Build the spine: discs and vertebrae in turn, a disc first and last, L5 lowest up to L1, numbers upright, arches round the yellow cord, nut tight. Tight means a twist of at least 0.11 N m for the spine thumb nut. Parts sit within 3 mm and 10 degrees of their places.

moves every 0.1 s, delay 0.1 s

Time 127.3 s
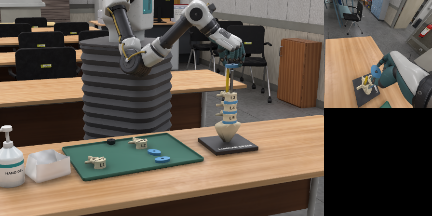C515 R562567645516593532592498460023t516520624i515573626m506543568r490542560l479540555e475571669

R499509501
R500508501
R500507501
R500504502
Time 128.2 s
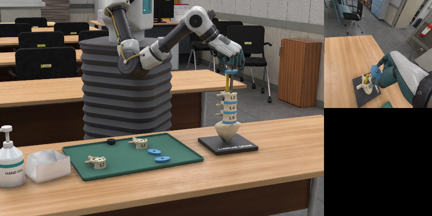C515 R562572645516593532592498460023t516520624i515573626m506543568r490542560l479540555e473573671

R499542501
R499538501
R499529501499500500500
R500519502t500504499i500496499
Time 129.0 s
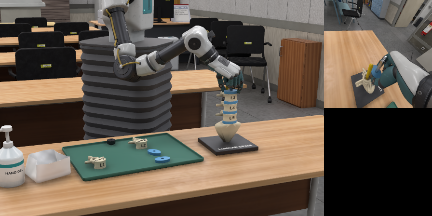C515 R562590645516593532592498460025t516519624i515574626m506543568r490542560l479540555e469578676

Rt500493500i500508500m500500503r500500502l500500502
Rt499496500i500505500m500500505r500498503
Rm500500505r500498503
Rr500499503l500500502
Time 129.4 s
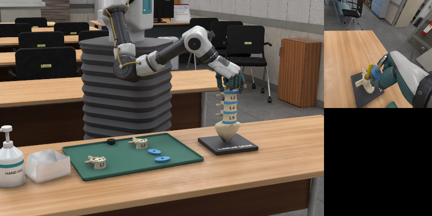C515 R562590645516593532592498460034t515513624i515581626m506543572r490541563l479540556e469578676

hold
Rm500500501r500500502l500500502
hold
Rr500500501
Rl501499501
R499492500t500498500i500502500
R499481499
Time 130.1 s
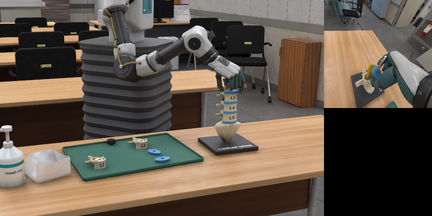C515 R562590645516593532592498460034t515513624i515581626m506543574r490540566l479539559e469578676

R497466496t500497500i500503500
R495455491
R493445486t500497500i500503500
R492438483
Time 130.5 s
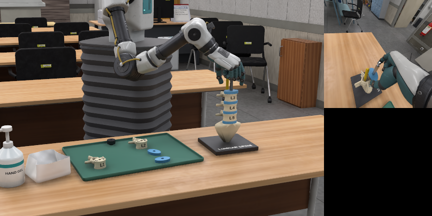C515 R561578643516594532592498460039t515510624i515584626m506543574r490540566l479539560e470573668

R492440484t500497500i500502500
R493451488
R495469493t500499500
R498484498
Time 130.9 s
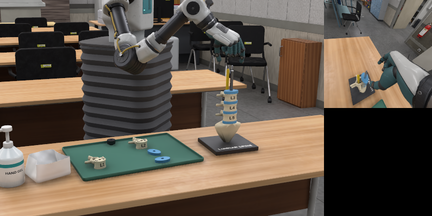C515 R559558637516594532592498460043t515507624i515586626m506543574r490540566l479539560e472563657

hold
hold
hold
hold
B497498502
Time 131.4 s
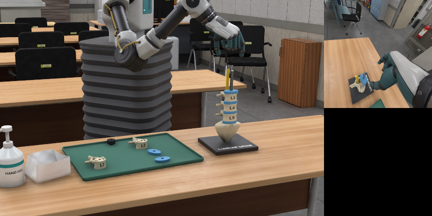C515 R559556636516593532592498460043t515507624i515586626m506543574r490540566l479539560e472563657

B493494504
B487490508
B482486511
B476481515
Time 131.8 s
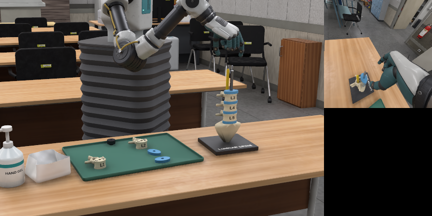C515 R557556637515593532592498461043t515507624i515586626m506543574r490540566l479539560e468562655

B472477517
B468475519
B465473521
B463470523
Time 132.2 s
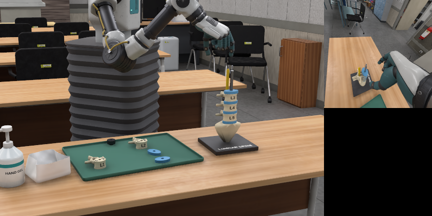C515 R547556637514593533594498466043t515507624i515586626m506543574r490540566l479539560e458563651

B461468525
B460467525
B460468525
B461469524
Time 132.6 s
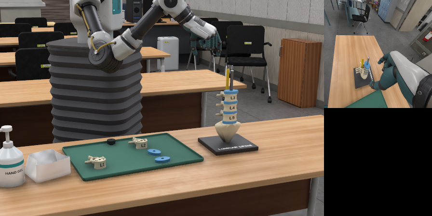C515 R535556637511593534596498473043t515507624i515586626m506543574r490540566l479539560e446563645

B462469524
B465471522
B467473520
B471477518
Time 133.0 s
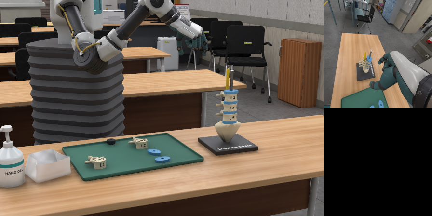C515 R524556637509593534598498479043t515507624i515586626m506543574r490540566l479539560e435563639

B475480516
B480484513
B484488509
B490492506
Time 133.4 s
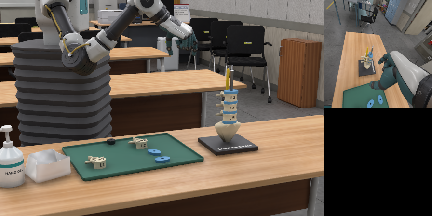C515 R517556636508593535599498483043t515507624i515586626m506543574r490540566l479539560e428563636

hold
hold
hold
hold
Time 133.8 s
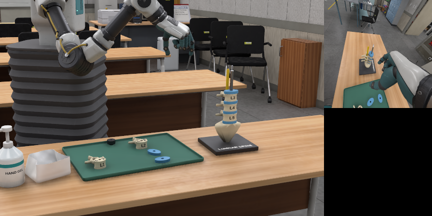C515 R516556636507593535599498484043t515507624i515586626m506543574r490540566l479539560e428563635

hold
hold
hold
hold
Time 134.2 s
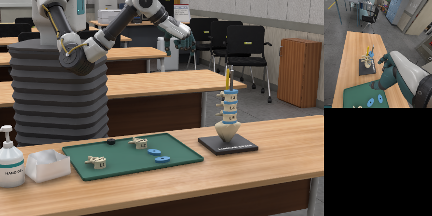C515 R516556636507593535599498484043t515507624i515586626m506543574r490540566l479539560e427563635

hold
R488506503500504500500
R475515505500507500500
R462532506500510500500
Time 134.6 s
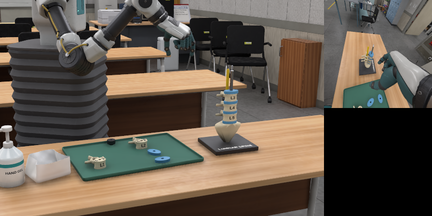C515 R514558636508593535598498481043t515507624i515586626m506543574r490540566l479539560e422564633

R459544507500511500500
R460557507500512500500
R464561508500511500500
R467565507500510500500
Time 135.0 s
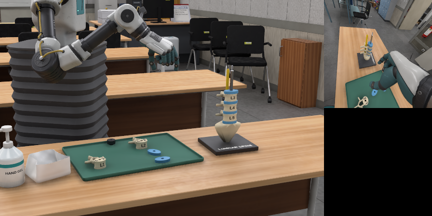C515 R500575638513593533594498467043t515507624i515586626m506543574r490540566l479539560e396569631

R470565507500509500500
R472566506500508500500
R473567505500508500500
R476566504500507500500
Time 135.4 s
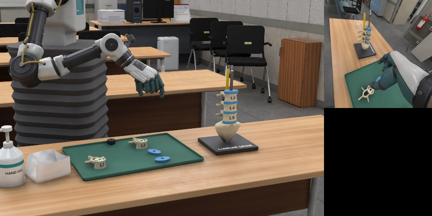C515 R489600639517593531590498457043t515507624i515586626m506543574r490540566l479539560e378576642

R480562504500506500500
R486551503500504500500
R492537502
R497520501
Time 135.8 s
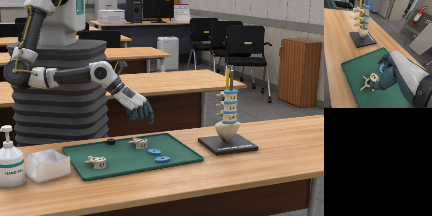C515 R482622640520593531587498450043t515507624i515586626m506543574r490540566l479539560e371580654

hold
R501500501
R501498501500501501500
hold
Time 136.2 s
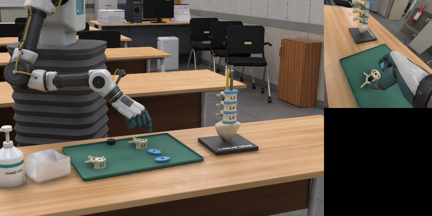C515 R481625640520593530587498450043t515507624i515586626m506543574r490540566l479539560e372580655

hold
hold
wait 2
R502499500
hold
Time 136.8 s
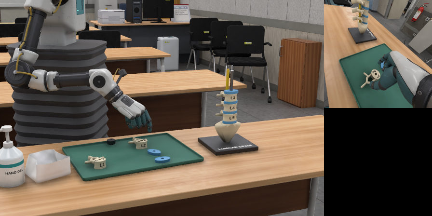C515 R481625640519593530586499450043t515507624i515586626m506543574r490540566l479539560e372581655

hold
hold
R497511499
R495523498500499500500
R495531498
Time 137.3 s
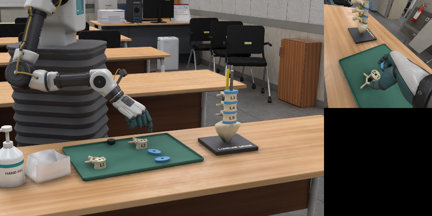C515 R481627640519593530586499450043t515507624i515586626m506543574r490540566l479539560e372581656

R498527500
R500521501
R500516501
R500509501
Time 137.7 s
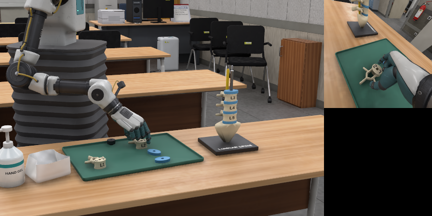C515 R480637639519593531587499450043t515507624i515586626m506543574r490540566l479539560e373582659

hold
hold
Rt500506500i500496500
Rt500512500i500490500
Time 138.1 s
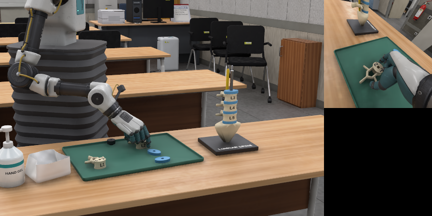C515 R480639639519593531587499450043t515507624i515586626m506543574r490540566l479539560e373582659

Rt500511500i500490500
Rt500501500i500499500
Rt501504499i501495499m500500498r500500498l500500499
R501499500t501509499i501491499m500500497r500500497l500500497
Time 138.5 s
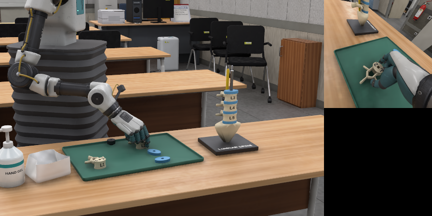C515 R480639639519593531587499450035t515513625i515582626m506543574r490540566l479539560e373582659

Rt501510499i501490499m500500497r500500497l501500497
Rt500513499i501488499m500500497r500500497
Rm500500497r500500497l501501498
Rm500500497r500500497l500500498
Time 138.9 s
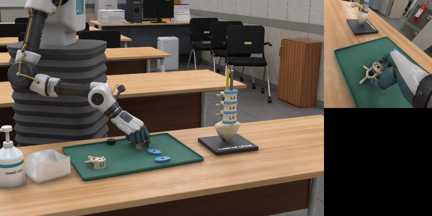C515 R480639639519593531587499450033t515514624i515581625m506543569r490540562l479539556e373582659

Rt501512499m500500497r500500497l500500498
Rm500500497r500500497l500500498
R500491501
R500477501m500500497r500501498l500501498
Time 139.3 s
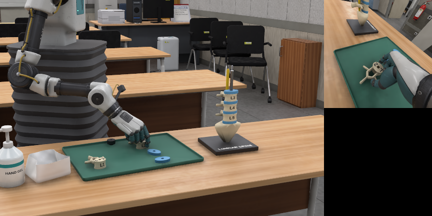C515 R480639639519593531587499450033t515514624i515581625m506543566r490540559l479540553e373582659

R502461500
R505448499
R512437496500501500500m500501499r500501499l500501499
R521431493500502500500
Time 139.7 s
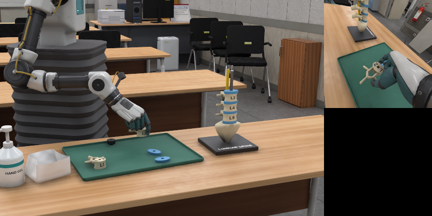C515 R482622639519593530587499450033t515514624i515581625m506544563r490541557l478541552e372579651

R531430489500504500500
R539432486500504500500r499501499
R546436484500505500500
R551439484499505500500
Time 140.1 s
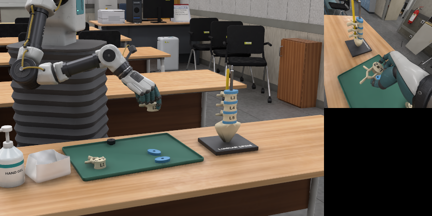C515 R495597634521593529584498446033t515514624i515581625m506544563r490542556l478541551e387577642

R555443485500505500500
R558447487500505500500
R562451488500505500500
R565454491499504500500
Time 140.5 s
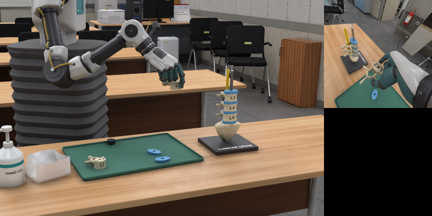C515 R516578628522593528580499440033t515514624i515581625m506544563r490542556l478541551e419575647

R567456494499504500500
R568459498499504499500
R568464502
R568469508499502499500
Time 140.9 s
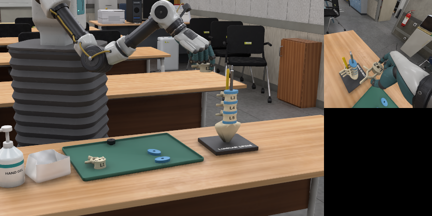C515 R542563627523593528578499437033t515514624i515581625m506544563r490542556l478541551e448561656

R561478511
R549488514
R530496512
R514499507
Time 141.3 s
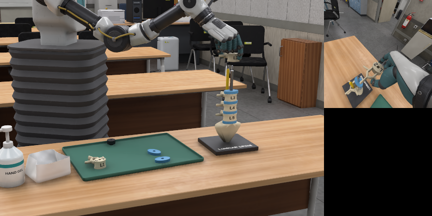C515 R561558632523593527577499437033t515514624i515581625m506544563r490542556l478541551e463545664

hold
hold
hold
hold
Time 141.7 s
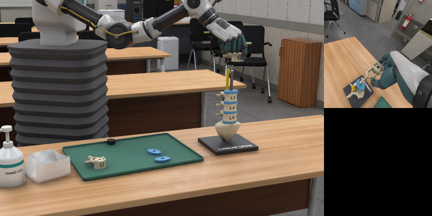C515 R562558632524593527577498436033t515514624i515581625m506544563r490542556l478541551e463545664

R499498502
R499498505
R498499509
R497501516
R496503524
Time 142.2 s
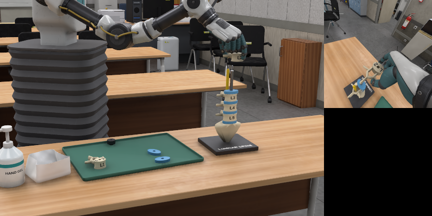C515 R562558635524593527577498436033t515514624i515581625m506544563r490542556l478541551e463546666

R495505529500501500500
R496506531
R496506526
R497506519
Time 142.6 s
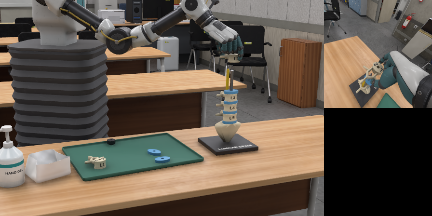C515 R560561645524593526576498435033t515514624i515581625m506544563r490542556l478541551e461551673

R498506511
R499505505
R499505502
R499506502
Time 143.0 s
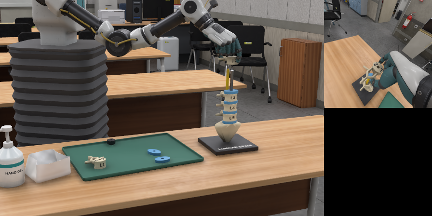C515 R560563647524593526576498435033t515514624i515581625m506544563r490542556l478541551e460553675

R499507502
R499507502
R499508501
R499508501
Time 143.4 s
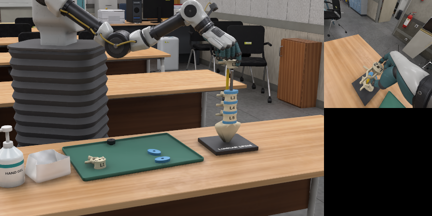C515 R560567648524593526576498436033t515514624i515581625m506544563r490542556l478541551e459554675

R499508501
R499508501
R499506501
hold
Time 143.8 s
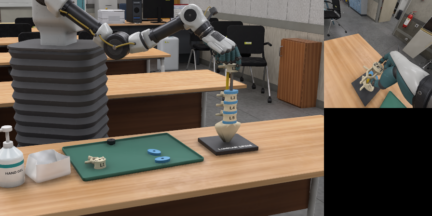C515 R560571648524593526576498435033t515514624i515581625m506544563r490542556l478541551e458556675

hold
hold
Rt502512499r500501499
hold
R498498502
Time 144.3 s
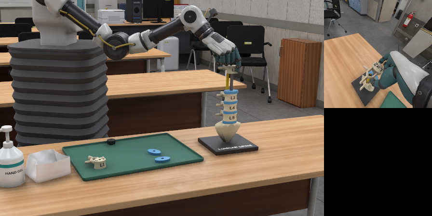C515 R560571648524593526576498435033t515514624i515581625m506544563r490542556l478541551e458556675

hold
R498498502
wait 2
R498512502
R498526502
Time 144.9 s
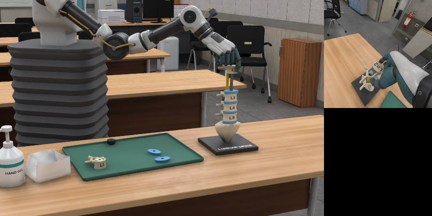C515 R560571648524593526576498435033t516515625i515581625m506544563r490543556l478541551e458556675

R498536502
R499534502
R499525502t500510499
R499517502t500507499i501490499
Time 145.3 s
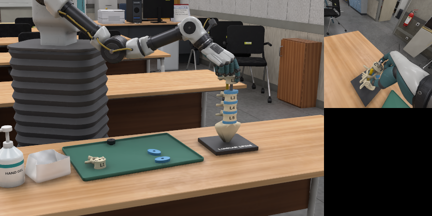C515 R559583648524593526576498435033t516516625i515582625m506544563r490543556l478541551e455560676

R499507502t500502500i500497500
Rt500499500i500501500
R499499501t500497500i500503500
Rt500495500i500504500
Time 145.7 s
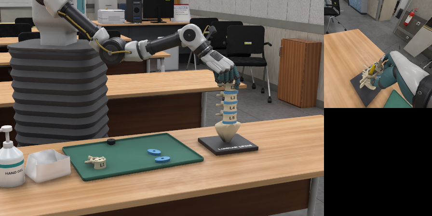C515 R559586648524593526576498435035t515515625i514584625m506544563r490543556l478541551e454561676

Rt500490500i500506500m500499505r500500503l500499502
Rt500493500i501504500m500500506r500499503l501498505
Ri501500500m500500506r500498507l500499504
Rm500500506r500499504
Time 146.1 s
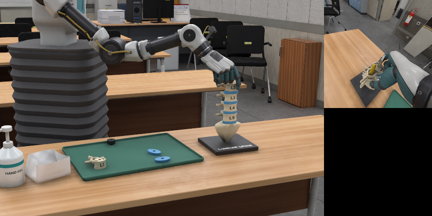C515 R559587648524593527576498436046t515506625i515590625m506544568r490542559l478540554e454561676

Ri500499500r500500504l500500502
Rm500500503r500500502
Rm500500502r500500502l501500502
Rr500500502
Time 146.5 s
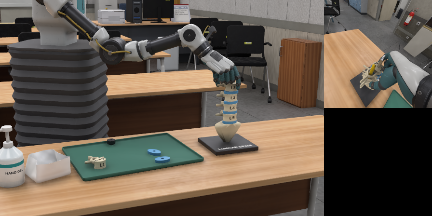C515 R559587648524593526576498435045t515505625i515588625m506544574r490541564l478540558e454561676

Rl500500502
R499491501t500502500i500497500r500499501l500499502
R497480500t500507500i500492500m500500498r500500499l501500500
R494463496t500501500i500498500m500500499r500500501l501500501
R490450491t500506500i500494500m500500499r500500499l501500499
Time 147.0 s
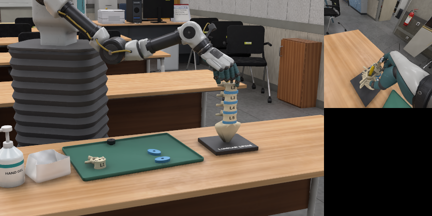C515 R559581647524593526576498435039t515509625i515583625m506544573r490541565l479539559e455560675

R485440485t500499500i500501500m500500501r500500501l500500501
R482434480
R475452472500497500500t500499500i500502500l500500501
R467488462500492500500
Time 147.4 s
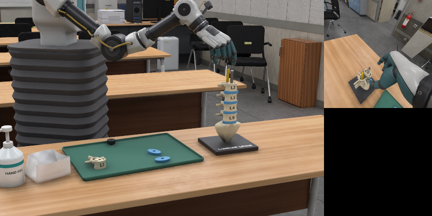C515 R553559640525593526577498436039t515509625i515584625m506544574r490541566l479539560e457555668

R458527457500489501500t500502500i500497500
R454546459500490500500t500506500i500493500m500500498r500500498l500500498
R452552466500492500500t500502500i500498500m500500501r500499500l500500499
R452556472500493500500t500507499i500494499m500500499r500500499
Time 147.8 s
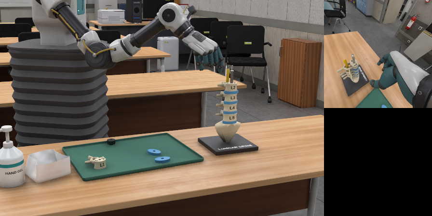C515 R537573624521593529584498446033t515513625i515579626m506544573r490540565l478539559e440565651

R452557475500494500500t500501500i500501500m500500501r500500501l500500501
R453558477500495500500
R453560478500496500500t500499500i500501500
R454560479500496500500
